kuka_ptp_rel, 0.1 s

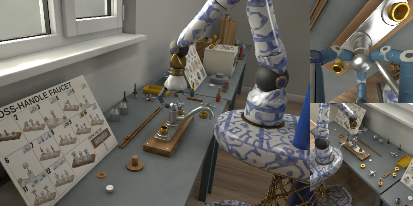R joints -37 18 -33 128 17 37 158, 407 48 121, 1 0 -100, -97 -25 -1, 30, tips 0 -24 132, 20 12 132, -18 12 132. Torso joints 477. Base. Camera 127 1008 556, 33 -86 -38, -93 -37 5

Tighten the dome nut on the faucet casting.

PTP_REL {A1 0.06, A2 0.01, A3 0.16, A4 -0.04, A5 -0.11, A6 -0.01, A7 -0.46}
GRIP(30.6)
SET_index({index_x 2.1, index_y 0.0, index_z 0.0})
SET_middle({middle_x -2.0, middle_y 0.0, middle_z 0.0})
